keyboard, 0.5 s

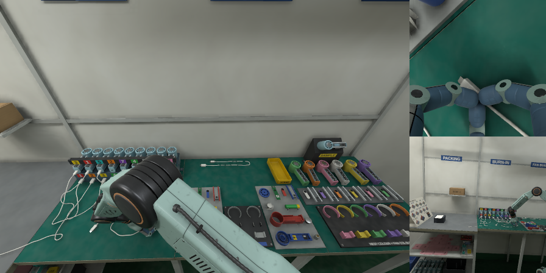R -214 726 347, 45 86 26, -75 52 -42, 3, tips 0 -8 131, 10 4 132, -9 4 132. Base. Camera 731, 0 59 81, 100 0 0

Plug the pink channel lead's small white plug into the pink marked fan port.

> a12 r18 s7 x3 thumb 0 3 -2 index -4 -3 -2 middle 3 -2 -2
